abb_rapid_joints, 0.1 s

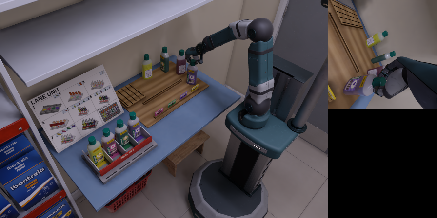R joints 102 11 122 6 -30, -50 -498 1039, -32 -6 -95, 20 -98 0, 25, tips 15 26 125, 21 66 126, 3 66 126. Torso joints 647. Base. Camera 987 348 2022, -47 -50 -72, -73 68 1
MoveAbsJ [102.0,10.8,122.5,5.7,-29.9], vmax, fine, tool0;
g_MoveTo 24.7;
Set_thumb [15.3,26.2,124.6];
Set_index [21.2,66.0,125.6];
Set_middle [3.4,65.8,125.6];
Set_torso [646.8];
Set_base [0.0,0.0,0.0];

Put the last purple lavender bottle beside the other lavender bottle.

MoveAbsJ [101.1,7.8,122.0,9.2,-30.0], vmax, fine, tool0;
g_MoveTo 10.1;
Set_thumb [16.5,44.6,119.6];
Set_index [20.4,54.7,122.4];
Set_middle [4.2,60.5,123.7];
Set_base [0.1,0.0,0.0];
